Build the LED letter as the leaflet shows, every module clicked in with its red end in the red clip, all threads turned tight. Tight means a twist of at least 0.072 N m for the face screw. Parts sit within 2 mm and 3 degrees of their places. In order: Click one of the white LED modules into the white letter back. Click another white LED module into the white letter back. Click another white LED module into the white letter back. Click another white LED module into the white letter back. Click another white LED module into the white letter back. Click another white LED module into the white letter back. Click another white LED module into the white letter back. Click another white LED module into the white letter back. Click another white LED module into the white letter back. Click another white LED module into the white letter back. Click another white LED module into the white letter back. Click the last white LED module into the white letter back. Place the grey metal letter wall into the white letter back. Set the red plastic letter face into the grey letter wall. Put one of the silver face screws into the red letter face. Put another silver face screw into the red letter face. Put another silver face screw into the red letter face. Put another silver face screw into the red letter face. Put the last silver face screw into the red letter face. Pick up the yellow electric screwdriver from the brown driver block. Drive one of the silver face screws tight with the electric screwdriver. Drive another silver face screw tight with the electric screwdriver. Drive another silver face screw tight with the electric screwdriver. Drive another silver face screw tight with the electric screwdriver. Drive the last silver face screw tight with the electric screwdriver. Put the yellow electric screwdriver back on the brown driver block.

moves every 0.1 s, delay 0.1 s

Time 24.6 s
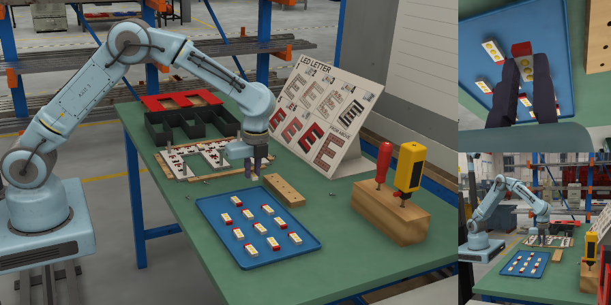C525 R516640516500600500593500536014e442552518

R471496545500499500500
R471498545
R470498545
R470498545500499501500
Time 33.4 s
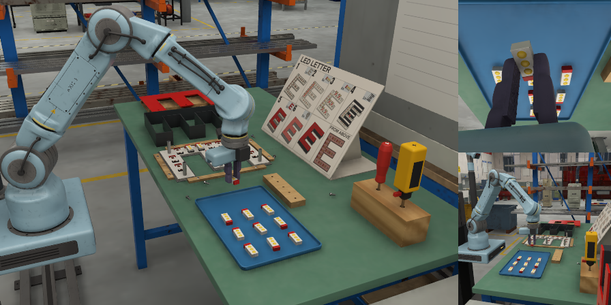C525 R503640510500600500572500570014e433545512

R476496539499455500500
R475498539499454500500
R475498539500454500500
R475499539500454501500
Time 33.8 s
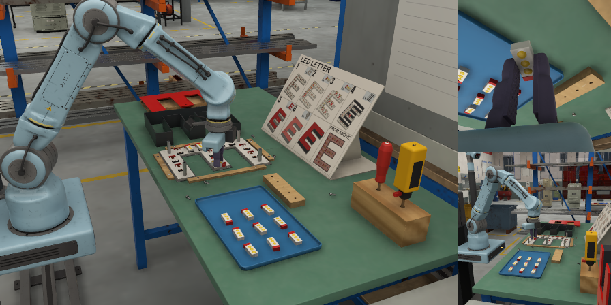C525 R493638527500600500511500599014e426540514

R475498539500455500500
R476499539500455500500
R475498539500455500500
R475499539500455500500
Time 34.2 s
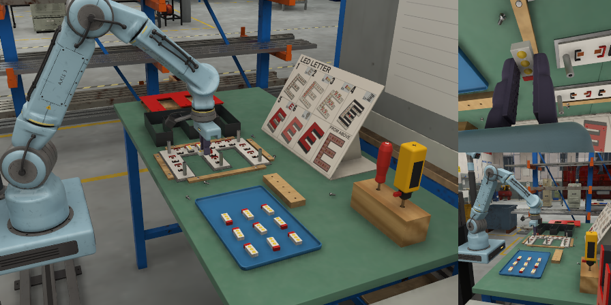C525 R482638544500600500445500584014e421538516

R475498539500455500500e496498503
R475498539500455500500e498500504
R476499538500455500500
R475499539500454500500
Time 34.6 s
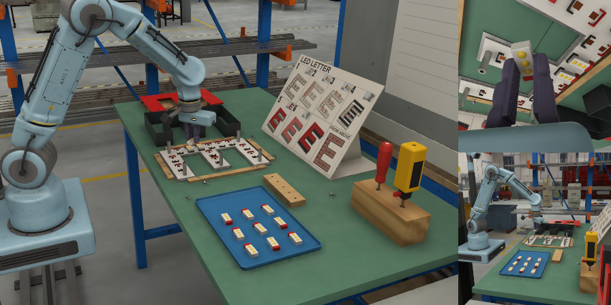C525 R471637561500600500404500530014e420538519

R475500539500455500500
R476504537500457500500
R482517528500467500500
R489529517500480500500
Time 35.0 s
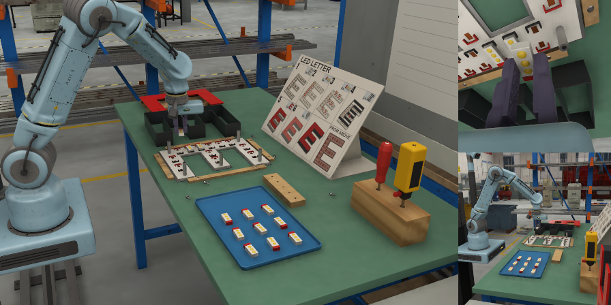C525 R462640576500600500405500469014e423540523

R495532508500491500500
R499528503
R500516500501500500500
hold
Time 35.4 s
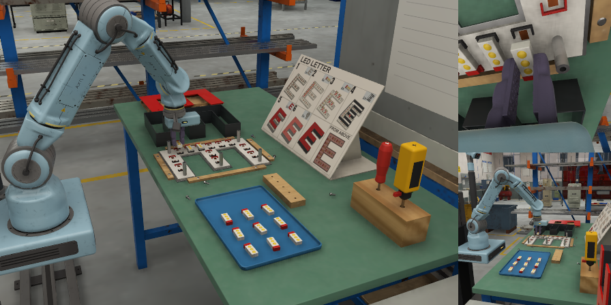C525 R460651579500600500408500461014e429544527

hold
hold
R501503501499500500500
R501506501
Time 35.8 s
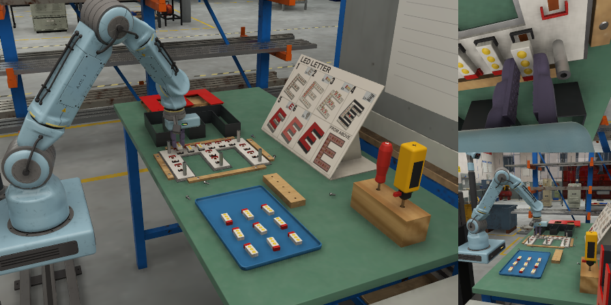C525 R460652578500600500408500461014e429544528

R500506501
R499504500
R500504500
R500505500
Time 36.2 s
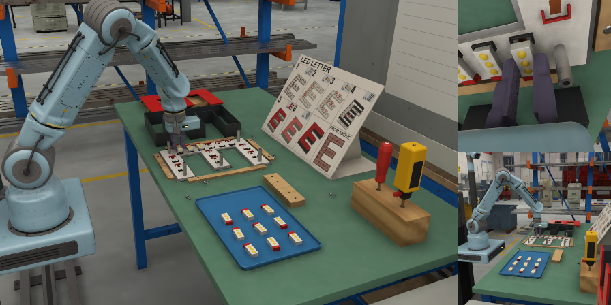C525 R460654579500600499408500461014e430545529

R500505500
R500505500
R500506500
R500508500
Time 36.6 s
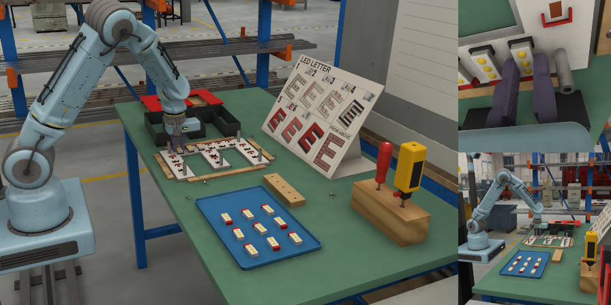C525 R460655579500600500408500461014e431546529

hold
R500508500
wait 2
R500504500
R500501500500499501510
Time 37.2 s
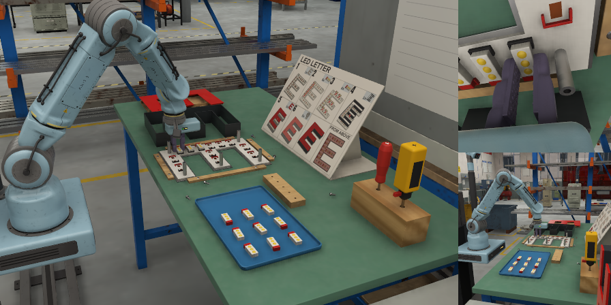C525 R460655579500600500408500462014e431546529

R500500500500499501504
R501499500500500500500
hold
hold
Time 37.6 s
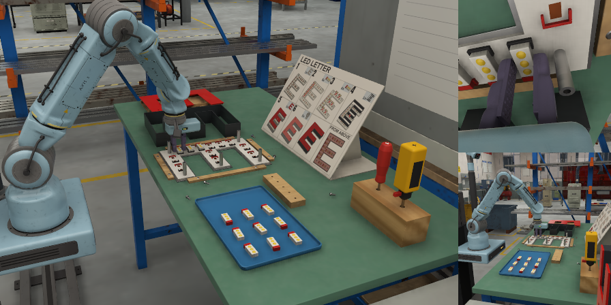C525 R460655579499600500408499461018e431546529

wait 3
R500487500
R499473499500500500506
R501460494
R506459487
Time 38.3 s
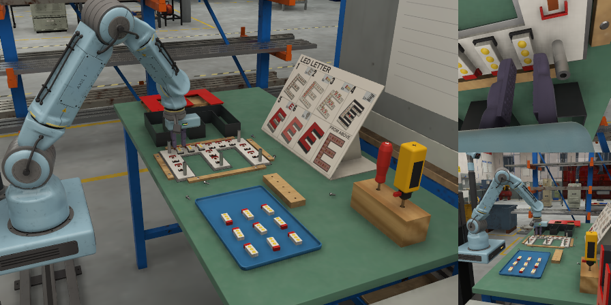C525 R460647578500600500408499461021e426542525

R514471474
R521489462
R525500455
R525501454
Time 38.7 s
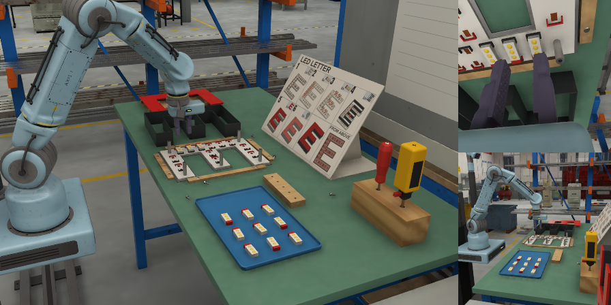C525 R467637565499600500408499461024e422538516

R526502453
R526502453
R526502454e507504477
R526502454e508505477
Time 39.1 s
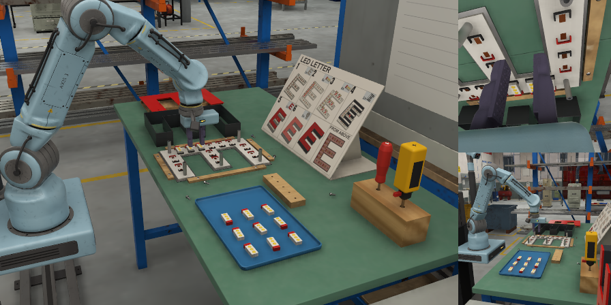C525 R478638545499600500408499461024e424539506

R525502454e508505479
R525502454499500499500e508506480
R525502455
R525502455
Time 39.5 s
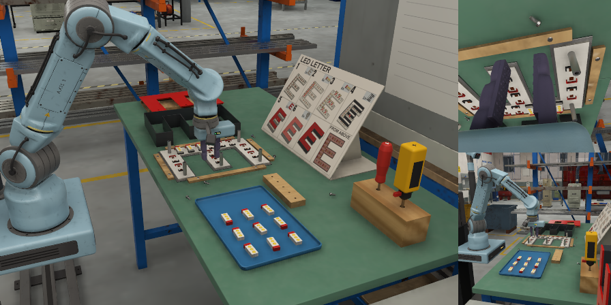C525 R489639525500600500408500461024e427542497

R526502453500500500500
R525502453
R525502454
R525502454
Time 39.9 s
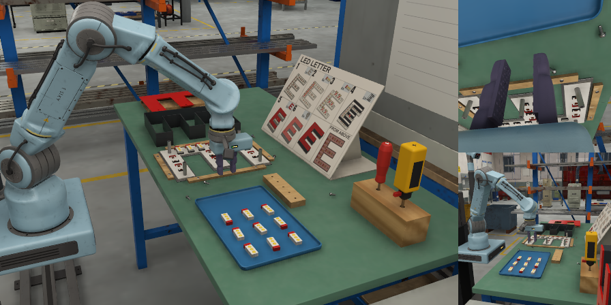C525 R500640505500600500408500461024e432547488

R525506455
R522510460
R515517472
R509520485
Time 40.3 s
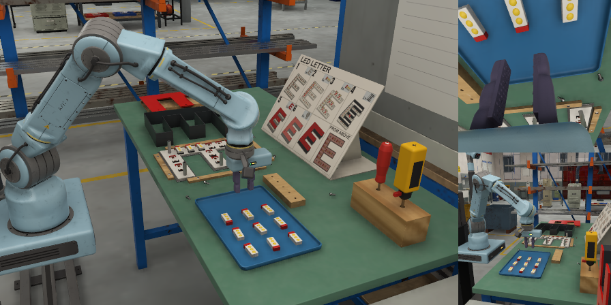C525 R510643487500600500408500461024e439554480

R503513496
hold
hold
hold
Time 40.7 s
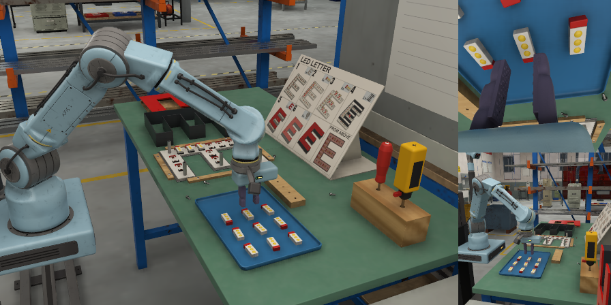C525 R511648484500600500408500461024e440556479

R500511503500499500500
R499520505
R499521504
R499516502
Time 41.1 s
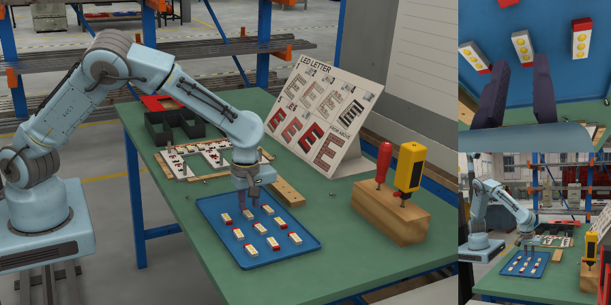C525 R511653486500600500408500460024e443558479

R501509501
R502503501
R502500501
hold
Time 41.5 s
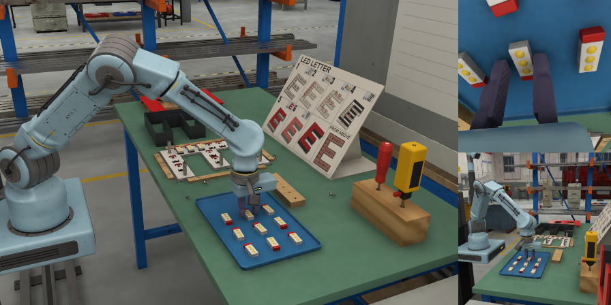C525 R511656486500600500408500460024e444559479

hold
R500500500500500500475
hold
hold
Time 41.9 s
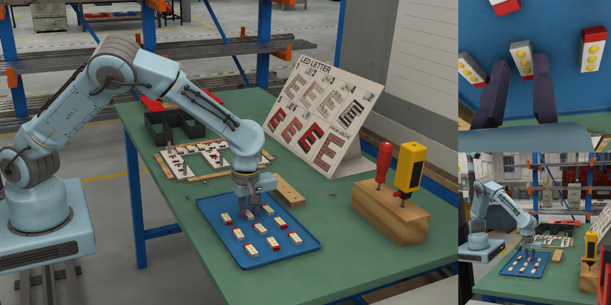C525 R511656486500600500408500460015e444559479

hold
hold
hold
hold
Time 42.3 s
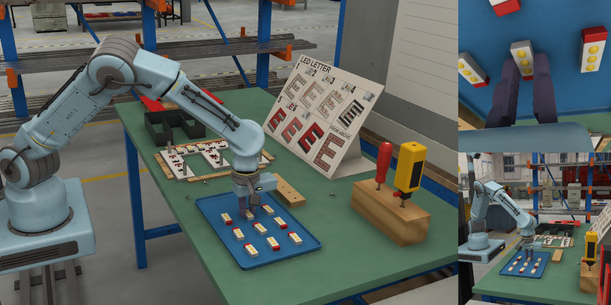C525 R511656486500600500408500460014e444559479

hold
R500485500
R499470502
R496461512
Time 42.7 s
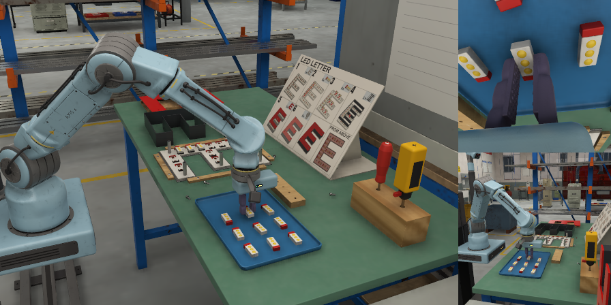C525 R511650487500600500408500460014e441556480

R494463524
R490474538
R487488549
R486497554
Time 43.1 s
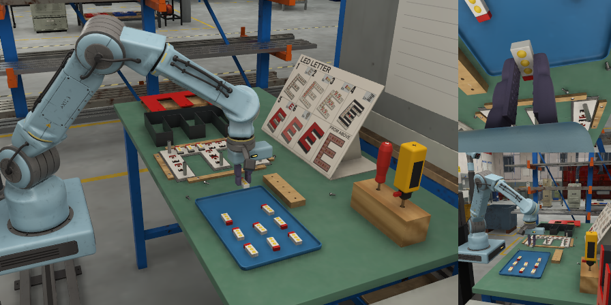C525 R507639505500600500408500460014e436549488

R486498554
R486498554
R486499555e499496521
R486499555
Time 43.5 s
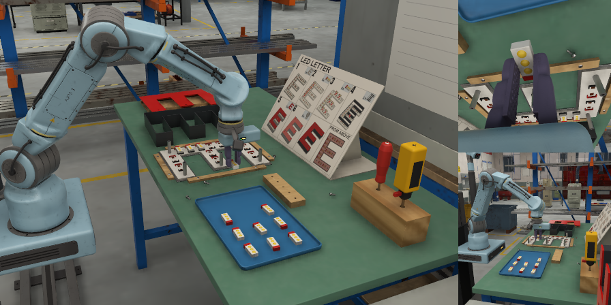C525 R501638528500600499408500460014e435547499

R486499555501500500500
R486498554
R486498553
R486498555
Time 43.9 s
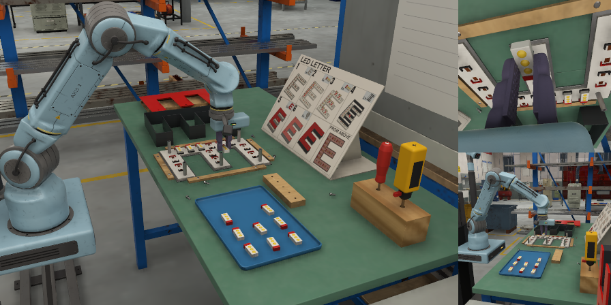C525 R495637552500600500408500460014e436546510

R486499553
R486498553
R486498554
R486500554500501500500
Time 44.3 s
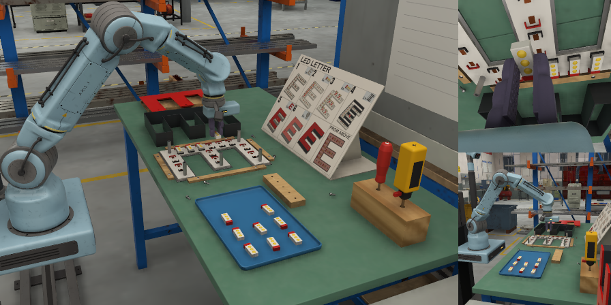C525 R489636573500600500408500460014e437548522

R487505550
R491518536
R495530520
R499532508501500500500
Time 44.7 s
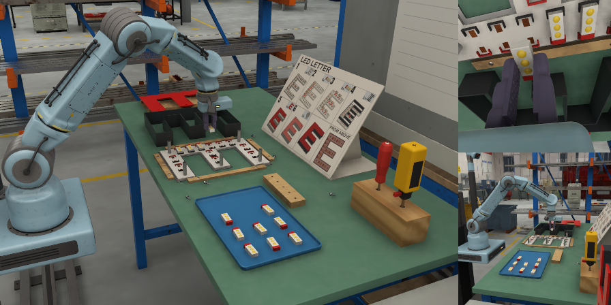C525 R485644589500600499408500461014e440554533

R499528502
R500516499
R500505500
hold
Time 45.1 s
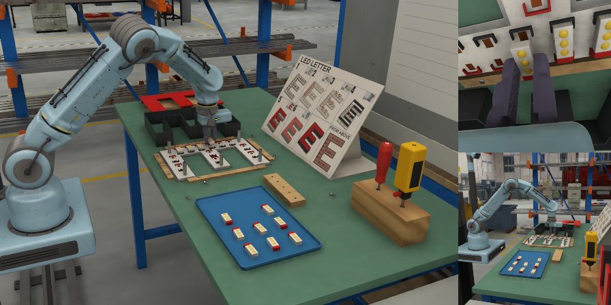C525 R485651589500600500408500461014e443557534

hold
R501504499499500500500
R501507499
R501507500499500500500
R500504500
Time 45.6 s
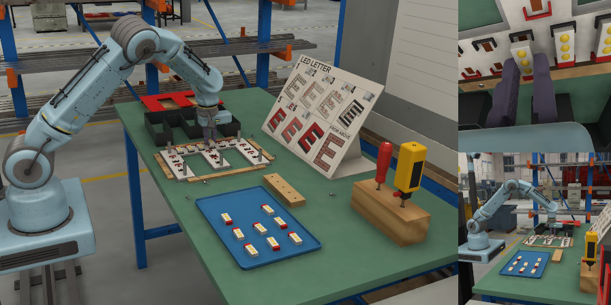C525 R485653589500600499408499461014e444558535

R500503500
R500504499
R500505500
R500506500
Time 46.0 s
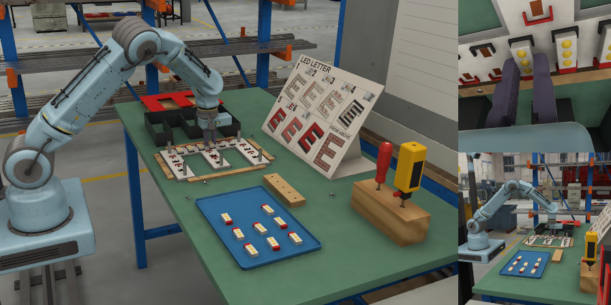C525 R485655589500600499408500461014e444558535

R500508500
R500510500
hold
hold
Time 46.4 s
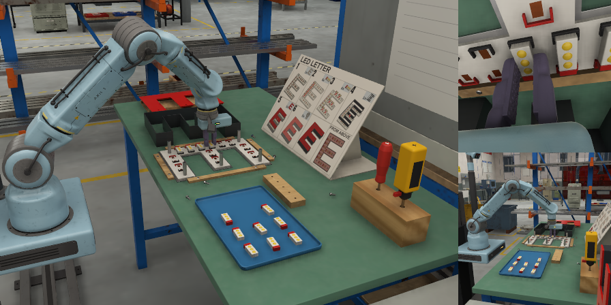C525 R485655589501600499408500461014e444559535

R500506500
R500502500499500501510
R500502500500500501504
hold
hold
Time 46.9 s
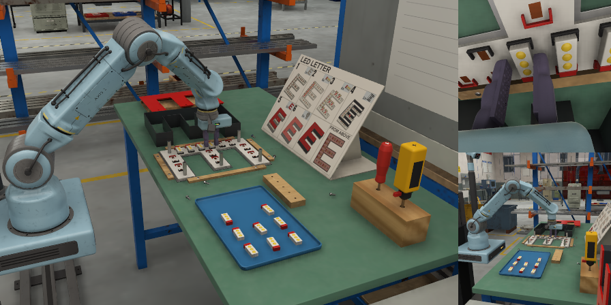C525 R485656589500600499408499461020e444559535

hold
hold
hold
R500487499
R499473498500500500506
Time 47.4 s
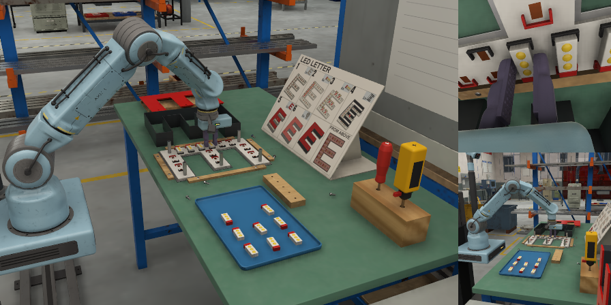C525 R485654589499600499408499461018e444558535

R500461495
R504458489
R511470474e493488479
R516487460e499492473
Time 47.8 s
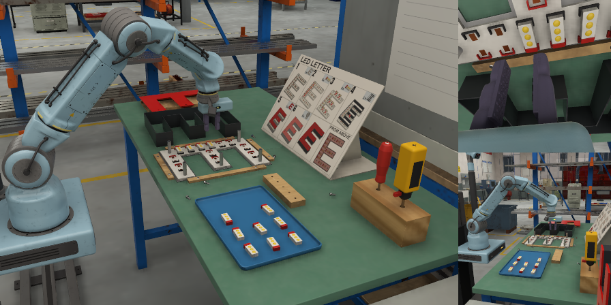C525 R487638583500600499408500461024e438551528

R520499452499499500500
R519502451
R519503451500499500500
R520502450
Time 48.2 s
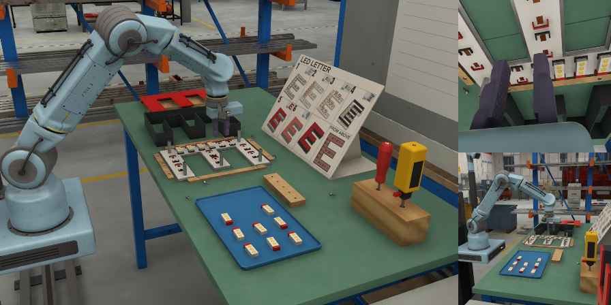C525 R495638562500600499408499460024e439549517

R520501452500499500500
R520502451
R519502452
R520502451500499500500
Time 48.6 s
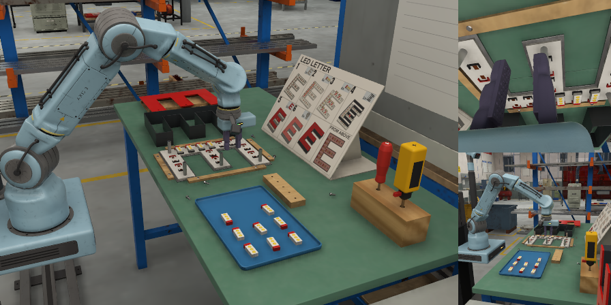C525 R504639541500600499409499459024e440550506

R519502452
R520502452500499500500
R520502451
R520502451
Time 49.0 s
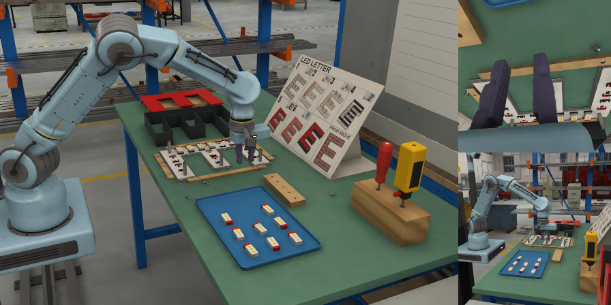C525 R512640520500600500410500457024e442553497

R519502451500499500500
R519502452
R519506452500499500500
R518510457e510518477
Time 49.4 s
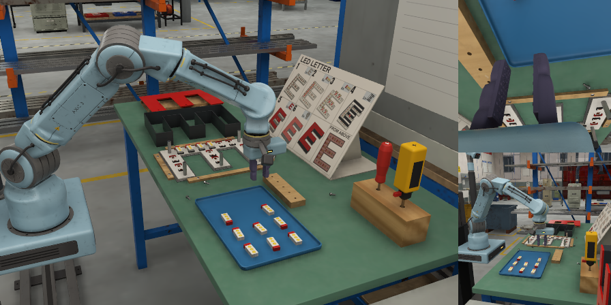C525 R521641499500600500410500456024e446558487

R512516471
R506519485
R502513495
hold
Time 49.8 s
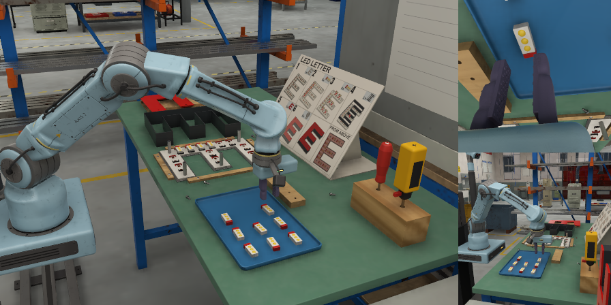C525 R524648490499600500410499456024e449564482

hold
hold
R499511503500498500500
R498521504
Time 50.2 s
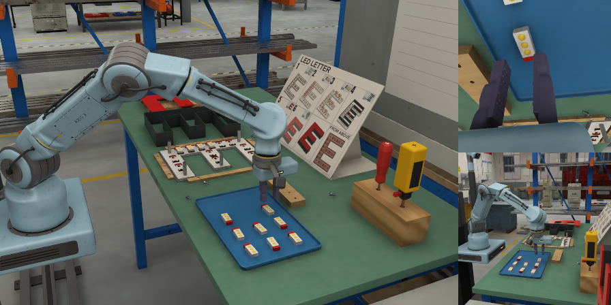C525 R524649490500600500411500455024e450564482

R499522503500498500500
R500515501
R501508501
R502503502
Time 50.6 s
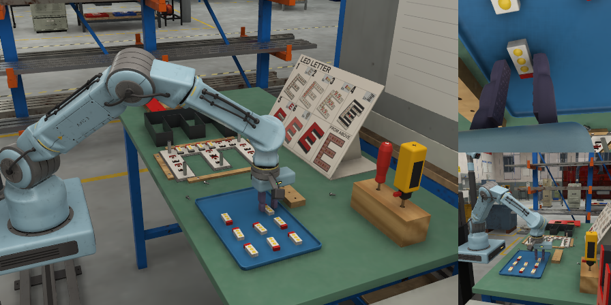C525 R524656491500600500411500454024e452567482

hold
hold
R500500499500500500475
hold
R500500500
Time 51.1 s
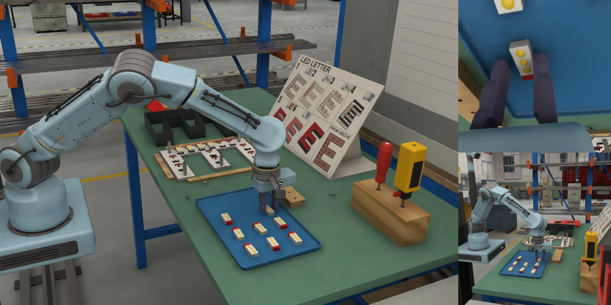C525 R524656492500600500411500454017e452567482

hold
hold
hold
hold
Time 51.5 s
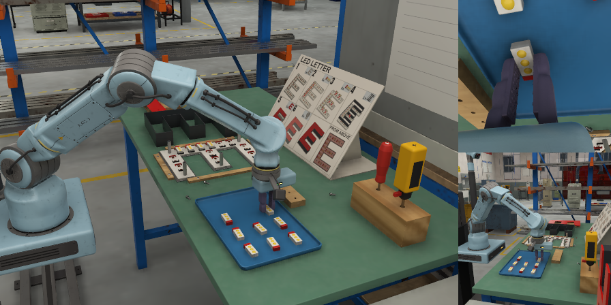C525 R524656492500600500411500454014e452567482

hold
R500486500
R500471502
R496462511
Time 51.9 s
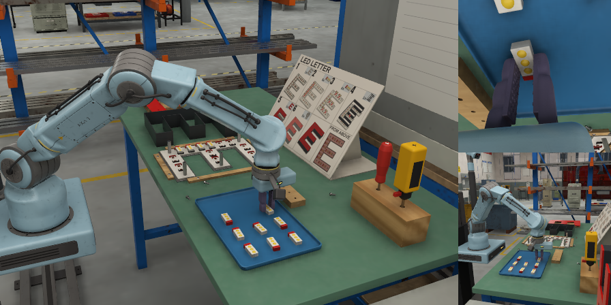C525 R524652492500600500411500453014e450565483

R493463524500501500500
R489475538
R486488548500501500500
R484497552
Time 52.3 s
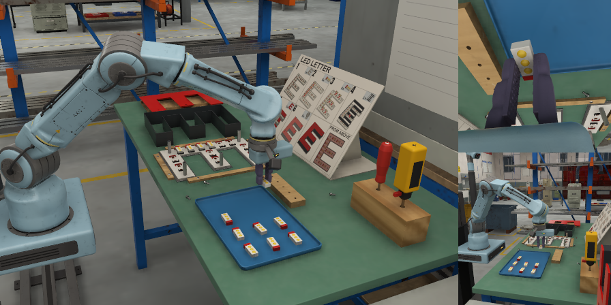C525 R520639504500600500411500455014e446557491

R483498554500501500500
R483498553
R484498553501501500500
R484499552501502500500
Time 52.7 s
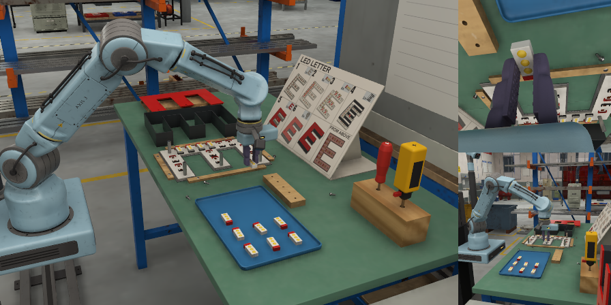C525 R513638527500600500410500456014e444553502

R484499552
R484498553500501500500
R484498554500501500500e500501525
R484498553500501500500e501502524
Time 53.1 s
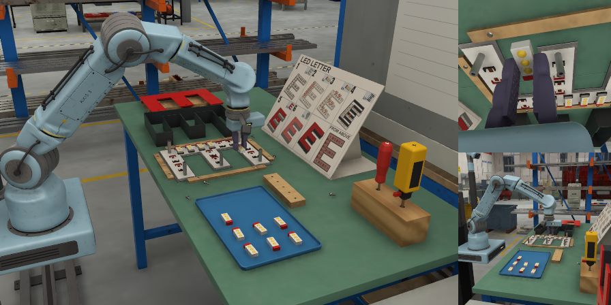C525 R506638550500600500409500458014e443553513

R484499552500501500500
R483499553501501500500
R484499553501501500500
R484499552500502500500
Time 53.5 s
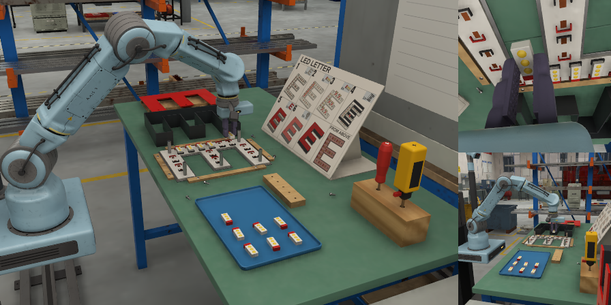C525 R499637573500600500409500459014e443554525

R485504548
R489517536
R494530521
R498533509
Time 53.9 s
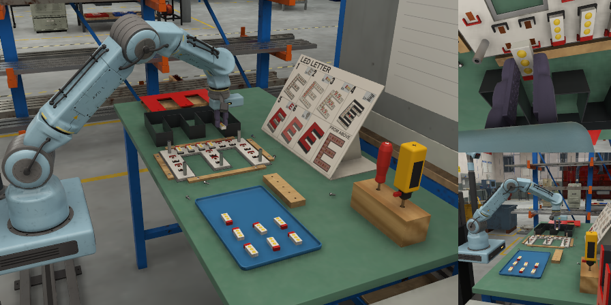C525 R494642591500600500408500461014e445559536

R499527502
R500515500
R500506500
hold
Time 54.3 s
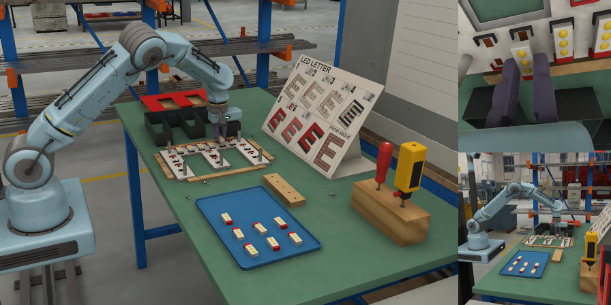C525 R494652593500600500408500461014e447562537

hold
R500503499500501501500
R501506499
R501506499
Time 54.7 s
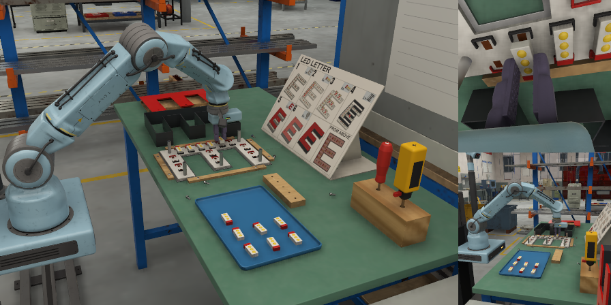C525 R494653593499600500408499461014e448563537

R500504500
R500504500
R500505500
R500505500
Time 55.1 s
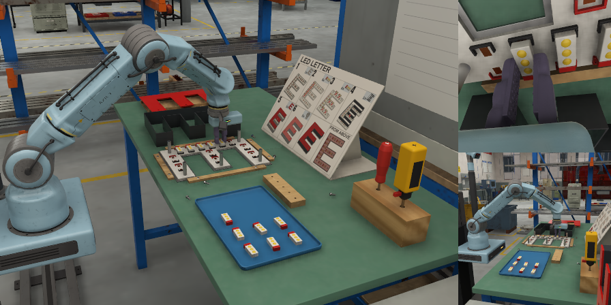C525 R494655592499600500408499461014e448564537

R500505500
R500507500
R500509500
R500510500499500501500
